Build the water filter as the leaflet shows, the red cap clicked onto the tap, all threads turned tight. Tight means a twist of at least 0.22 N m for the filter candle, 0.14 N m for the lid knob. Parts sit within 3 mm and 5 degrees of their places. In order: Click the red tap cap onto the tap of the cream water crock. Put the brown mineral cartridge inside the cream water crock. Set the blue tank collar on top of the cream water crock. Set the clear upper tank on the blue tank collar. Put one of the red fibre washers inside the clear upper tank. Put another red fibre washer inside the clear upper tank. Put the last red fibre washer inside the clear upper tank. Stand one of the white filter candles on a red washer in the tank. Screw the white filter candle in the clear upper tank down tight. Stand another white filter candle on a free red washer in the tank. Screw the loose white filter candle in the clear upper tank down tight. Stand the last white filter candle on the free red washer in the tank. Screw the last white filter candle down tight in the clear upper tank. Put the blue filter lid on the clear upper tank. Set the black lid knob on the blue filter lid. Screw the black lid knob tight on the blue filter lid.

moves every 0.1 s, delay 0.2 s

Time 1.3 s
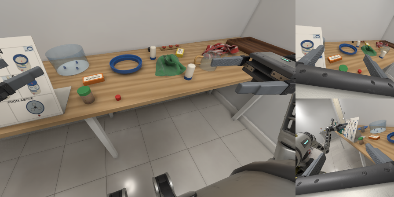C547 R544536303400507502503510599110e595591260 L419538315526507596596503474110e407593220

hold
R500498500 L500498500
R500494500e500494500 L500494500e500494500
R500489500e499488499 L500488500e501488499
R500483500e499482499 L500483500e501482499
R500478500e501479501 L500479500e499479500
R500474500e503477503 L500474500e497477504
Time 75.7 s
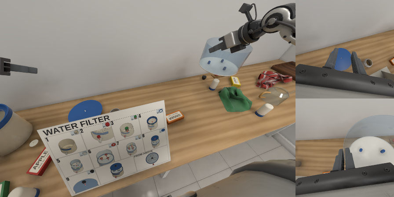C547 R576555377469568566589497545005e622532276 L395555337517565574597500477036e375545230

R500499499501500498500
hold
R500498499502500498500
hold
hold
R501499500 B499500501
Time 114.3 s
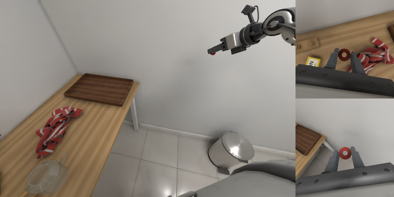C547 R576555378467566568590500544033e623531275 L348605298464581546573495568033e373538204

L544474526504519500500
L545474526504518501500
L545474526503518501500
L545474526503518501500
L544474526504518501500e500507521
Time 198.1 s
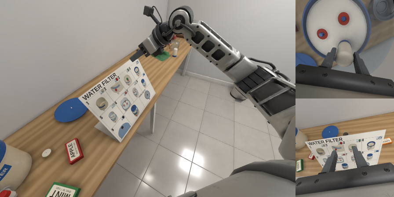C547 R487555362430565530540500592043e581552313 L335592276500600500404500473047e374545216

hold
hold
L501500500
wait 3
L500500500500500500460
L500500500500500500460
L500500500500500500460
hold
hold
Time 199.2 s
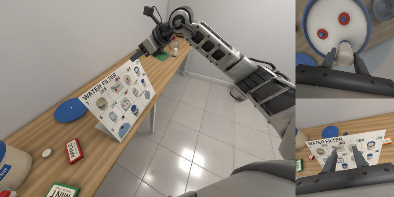C547 R487555362430565530540500592043e581552313 L335592276500600500404500473047e374545216

L500500500500500500490
L500500500500513500490
L500500500500535500490
L500500500500550500500
L500500500500554501500
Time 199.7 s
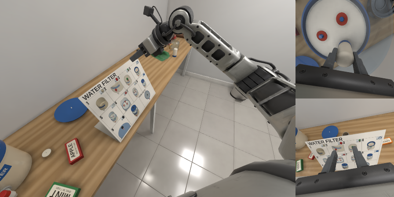C547 R487555362430565530540500592043e581552313 L335592276500600500401500487041e374545216

L500500500500555501500
L500500500500556500500
L500500500500556501500
L500500500501555501500
L500500500501555500500
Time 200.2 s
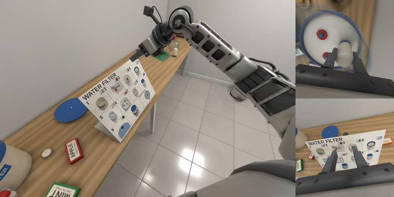C547 R487555362430565530540500592043e581552313 L335592276500600500438500579041e373544216

L500500500501555500500
L500500500501555500500
L500500500501555500500
L500500500501556500500
L500500500501556500500
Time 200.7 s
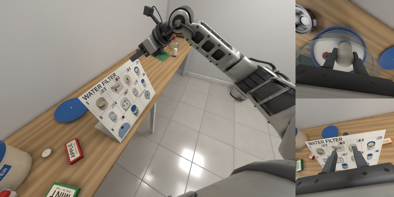C547 R487555362430565530540500592043e581552313 L335592276500600500536500593041e373543215

L500500500501555500500
L500500500501555500500
L500500500501555500500
L500500500501555500500
L500500500501556500500
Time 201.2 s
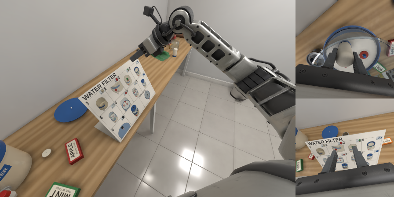C547 R487555362430565530540500592043e581552313 L335592276500600500599500515041e373542215

L500500500500556500500
L500500500500555500500
L500500500500555500500
L500500500500555500500
L500500500500555500500
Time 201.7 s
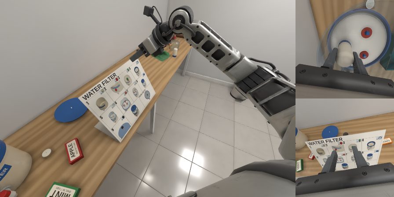C547 R487555362430565530540500592043e581552313 L335592276500600500563500422041e373542215

L500500500500556500500
L500500500500556500500
L500500500500555500500
L500500500500555500500
L500500500500543500500
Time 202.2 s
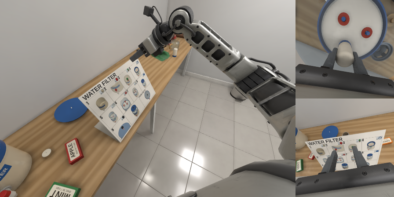C547 R487555362430565530540500592043e581552313 L335592276500600500474500403041e373541215

L500500500500521500500
hold
hold
L500500500500500500510
L500500500500500500506
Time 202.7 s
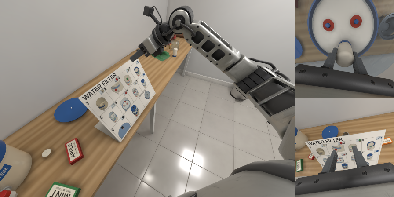C547 R487555362430565530540500592043e581552313 L335592276500600500424500435041e373541215

hold
hold
L500500500500496500500
L500500500500477500500
L500500500500456500500
L500500500500447500500
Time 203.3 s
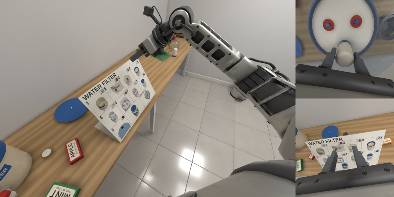C547 R487555362430565530540500592043e581552313 L335592276500600500426500433047e373541215

L500500500500445500500
L500500500500445500500
L500500500500445500500
L500500500500444500500
L500500500500444500500
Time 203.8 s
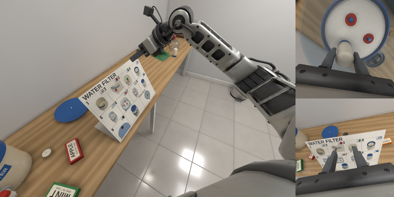C547 R487555362430565530540500592043e581552313 L335592276500600500510500401047e373541215

L500500500501445500500
L500500500501445500500
L500500500500445500500
L500500500500445499500
L500500500500445499500
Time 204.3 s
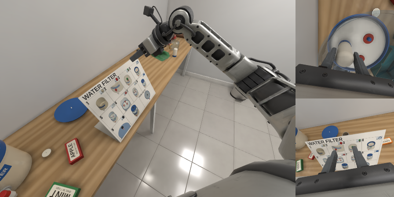C547 R487555362430565530540500592043e581552313 L335592276500600501591501459047e373542215

L500500500500445500500
L500500500500445500500
L500500500500444500500
L500500500500444500500
L500500500500445500500
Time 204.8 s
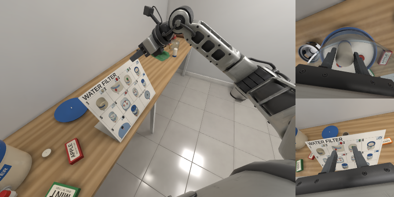C547 R487555362430565530540500592043e581552313 L335592276500600501587500549047e373543215

L500500500500445500500
L500500500500445500500
L500500500500445499500
L500500500500445499500
L500501500500445500500
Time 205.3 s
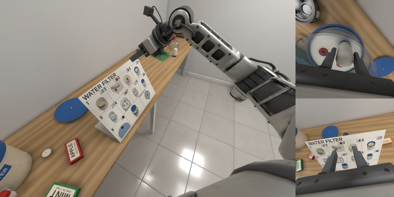C547 R487555362430565530540500592043e581552313 L335592276499600501491499600047e373543215

L500500500500445500500
L500500500500445500500
L500500500500445500500
L500500500500445500500
L500500500500448499500
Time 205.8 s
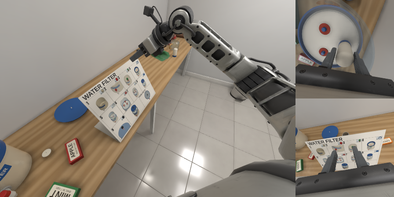C547 R487555362430565530540500592043e581552313 L335592276500600501414499551047e373544215

L500500500500467499500
hold
hold
hold
L500500501500500500460
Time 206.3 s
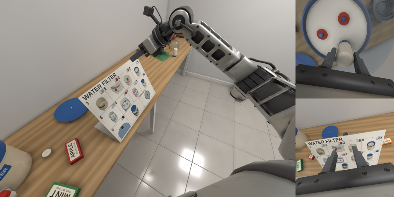C547 R487555362430565530540500592043e581552313 L335592276500600500404500473047e374545215

L500500501500500500460
L500500500500500500460
L500500500500500500490
L500500500500512500490
L500500500500533500490
L500500500500547500500
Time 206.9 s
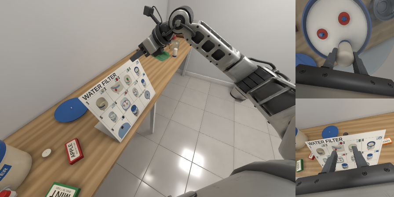C547 R487555362430565530540500592043e581552313 L335592276500600500404500473041e374545216

L500500500500551501500
L500500500500552501500
L500500500500552501500
L500500500500552501500
L500500500500552501500
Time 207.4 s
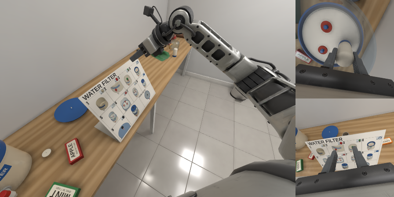C547 R487555362430565530540500592043e581552313 L335592276500600500414500551041e373544216

L500500500501553501500
L500500500501553500500
L499500500501552500500
L499500500501552500500
L500500500501552500500
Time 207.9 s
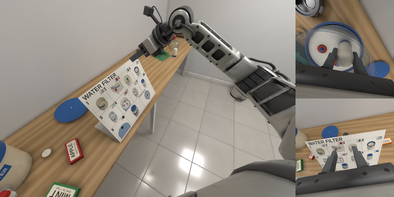C547 R487555362430565530540500592043e581552313 L335592276500600500486500599041e373543215

L500500500501552500500
L500500501501552500500
L500500501501552500500
L500500501501552500500
L500500501501552500500
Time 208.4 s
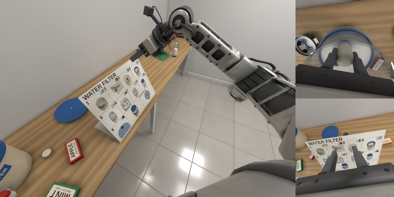C547 R487555362430565530540500592043e581552313 L335592276500600500581500559041e373543215

L500500501501552500500
L500500500501552500500
L500500500501553500500
L500500501500553500500
L500503501500540500500
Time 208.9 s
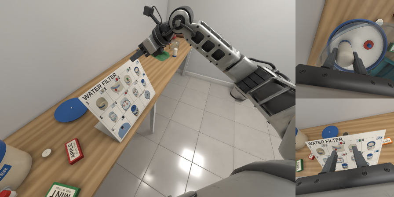C547 R487555362430565530540500592043e581552313 L335592276500600500594500466041e373542215

L500507500500519500500
L500510499500517500500
L500510500500533500500
L500510500500535500500
L500510500500519500500
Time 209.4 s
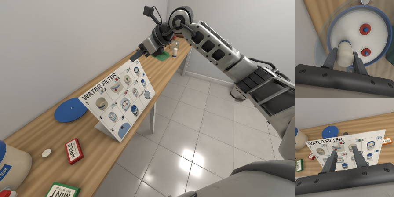C547 R487555362430565530540500592043e581552313 L335593277499600500555501416041e373542215

hold
hold
L500510499500504500500
L500510499500505500500
L500509499499504500500
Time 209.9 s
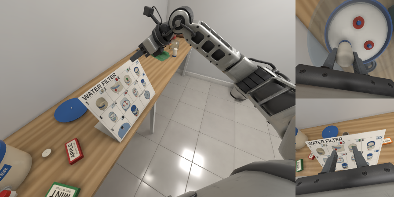C547 R487555362430565530540500592043e581552313 L335593277500600501527501404041e373542215

hold
hold
L500509499500504500500
L500509499500505500500
L500509499499504500500
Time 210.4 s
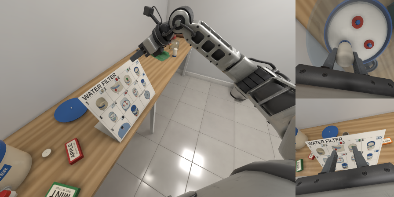C547 R487555362430565530540500592043e581552313 L335593277500600501523501403041e373542215

hold
hold
L500508499500503501500
L500508499500505501500
L500508499500504500500
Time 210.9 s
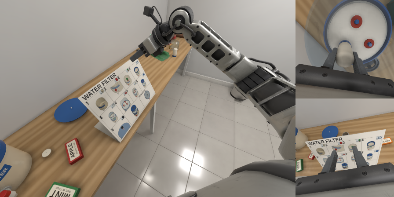C547 R487555362430565530540500592043e581552313 L335593277500600501519501402041e373542215

hold
hold
L500504500
L500501500500500500510
L500501500500500500506
hold
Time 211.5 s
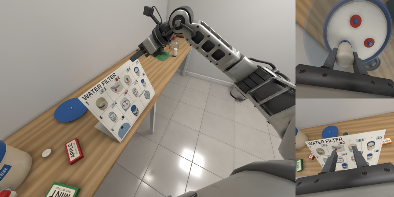C547 R487555362430565530540500592043e581552313 L335593277500600501515501401041e373542215

hold
hold
L499500500
hold
hold
hold
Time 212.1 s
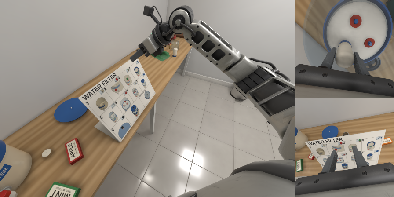C547 R487555362430565530540500592043e581552313 L335593277500600501515501401047e373542215

L500486500
L500471500
L500459501503499501500
L500456502507497501500
L501464503512496501500
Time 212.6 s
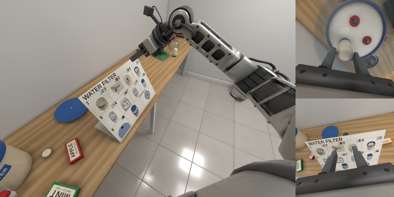C547 R487555362430565530540500592043e581552313 L335587277500600501515501401047e373540215

L504475506515494501500
L513482510514491498500
L524485515512489494500
L533488519509488490500
L538490521507488488500
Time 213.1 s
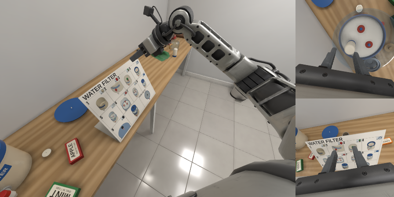C547 R487555362430565530540500592043e581552313 L339569280499597524527523407047e373534207

L540491522506488487500
L541492521505488487500
L541492521505488487500
L541491522505487487500
L540490522505487487500
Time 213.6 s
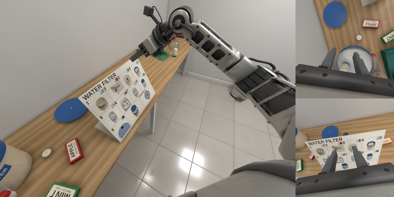C547 R487555362430565530540500592043e581552313 L360563292513592537553525419047e373533205

L539490522506488487500
L540490522506488487500
L540490522505488487500
L539490522505487487500
L539490522506487488500
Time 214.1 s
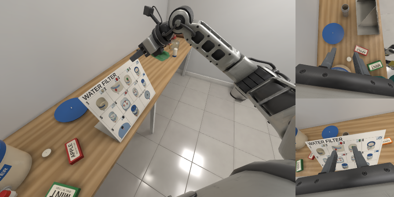C547 R487555362430565530540500592043e581552313 L383558304524583550576516437047e373535207

L539490521506488488500
L537492520505488487500
L525501515505489490500
L513508509504491494500
L505507503503495497500
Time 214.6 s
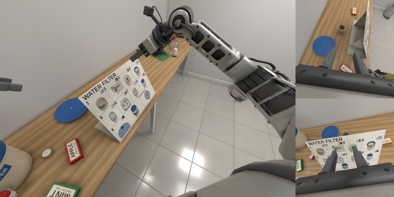C547 R487555362430565530540500592043e581552313 L403553315529571564590502457047e373539213

hold
L499501500
hold
hold
hold
B500500497
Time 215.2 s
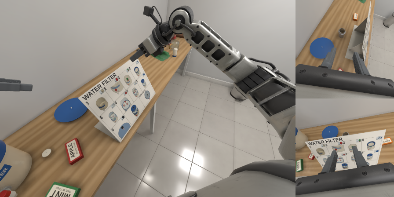C547 R487555362430565530540500592043e581552313 L405556316527568568593500463047e373539212

B500500491
B500500481
B500500471
R501500500 L501500501 B500500461
B500500452
R501500500 B500500444
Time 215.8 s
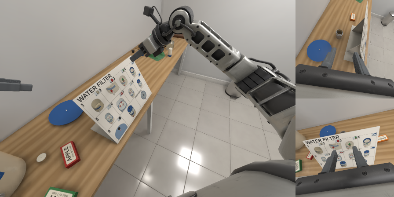C547 R487555362430565530540500592043e581552313 L405556316527568568593500463047e373539212

R501500500 B500500438
R501500500 L501499500 B500500432
B500500428
B500500424
R501500500 L500500500 B500500422
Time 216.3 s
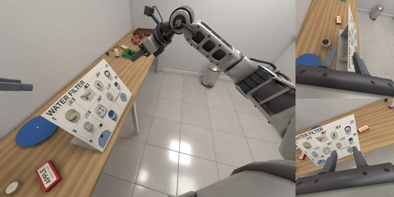C547 R488555362430565530540500592043e584552311 L405556317527568568593500463047e373540216

B500500421
B500500421
L500500500 B500500423
B500500426
R499500500 B500500431
